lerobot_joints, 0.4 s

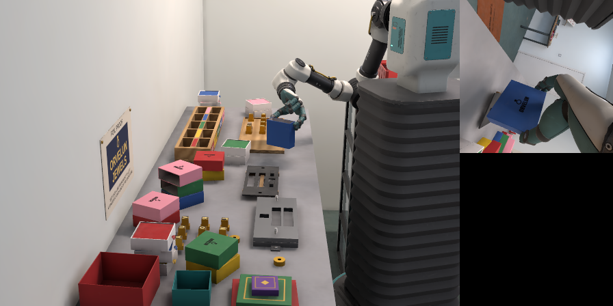R joints 1 21 119 86 -81 -131, 418 -94 139, 69 58 -42, -64 77 1, 85, tips 15 -3 124, 23 97 125, 6 97 125, -10 43 56, -22 42 51. Torso joints 387. Base. Camera 1058 1773 738, -22 -91 -34, -97 24 0
{"j1.pos": 1.2, "j2.pos": 20.8, "j3.pos": 119.0, "j4.pos": 86.1, "j5.pos": -81.1, "j6.pos": -131.0, "grip.pos": 89, "thumb_x.pos": 14.7, "thumb_y.pos": -3.1, "thumb_z.pos": 124.3, "index_x.pos": 23.1, "index_y.pos": 97.1, "index_z.pos": 125.2, "middle_x.pos": 6.1, "middle_y.pos": 97.4, "middle_z.pos": 125.1, "ring_x.pos": -10.3, "ring_y.pos": 43.1, "ring_z.pos": 56.1, "little_x.pos": -21.9, "little_y.pos": 41.8, "little_z.pos": 50.6, "t1.pos": 387.4, "forward.pos": 0.0, "left.pos": 0.0, "turn_left.pos": 0.0}

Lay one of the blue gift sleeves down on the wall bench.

{"j1.pos": 1.3, "j2.pos": 20.6, "j3.pos": 119.1, "j4.pos": 85.9, "j5.pos": -81.2, "j6.pos": -130.9, "grip.pos": 74, "thumb_x.pos": 14.6, "thumb_y.pos": 11.0, "thumb_z.pos": 125.6, "index_x.pos": 21.8, "index_y.pos": 88.3, "index_z.pos": 126.3, "middle_x.pos": 6.1, "middle_y.pos": 90.7, "middle_z.pos": 125.2, "ring_x.pos": -10.7, "ring_y.pos": 42.6, "ring_z.pos": 56.0, "little_x.pos": -21.2, "little_y.pos": 41.0, "little_z.pos": 51.0, "t1.pos": 387.4, "forward.pos": -6.1, "left.pos": -28.8, "turn_left.pos": 1.4}
